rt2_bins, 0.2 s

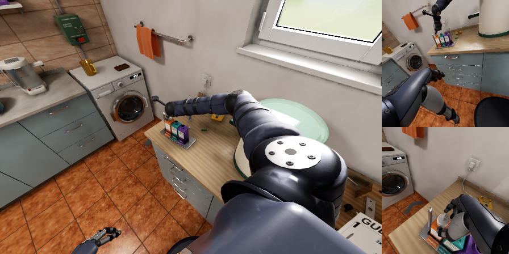R 676 -421 161, 39 16 -91, 38 -92 0, 25, tips 15 19 124, 15 74 125, 6 43 74, -10 40 66, -21 40 59. L 302 121 147, -18 -29 -94, -66 74 -10, 96, tips 15 12 123, 21 -106 124, 4 -106 125, -13 -107 122, -28 -104 102. Base. Head -44 47. Camera 107 -56 776, 49 -47 -73, -69 -72 0

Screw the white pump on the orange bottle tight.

0 129 128 129 114 160 127 190 128 128 128 128 128 128 128 128 128 128 128 128 128 128 128 128 128 128 128 128 128 0 128 128 128 128 128 128 128 128 128 128 128 128 128 128 128 128 128 128 128 128
